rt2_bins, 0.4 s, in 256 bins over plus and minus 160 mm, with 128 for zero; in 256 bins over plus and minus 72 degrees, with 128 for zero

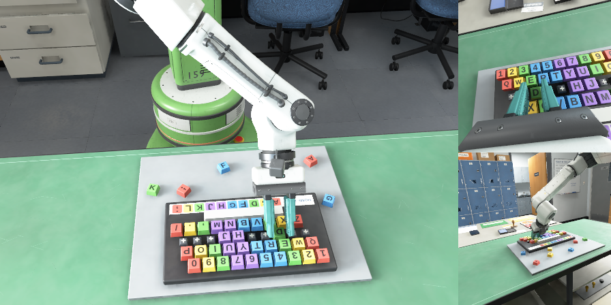R 895 -18 60, 65 -12 -75, -18 -98 0, 28. Base. Camera 1290 -223 722, -67 18 -72, 26 97 0

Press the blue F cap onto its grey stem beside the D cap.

0 126 128 133 128 128 127 158 128 128 128
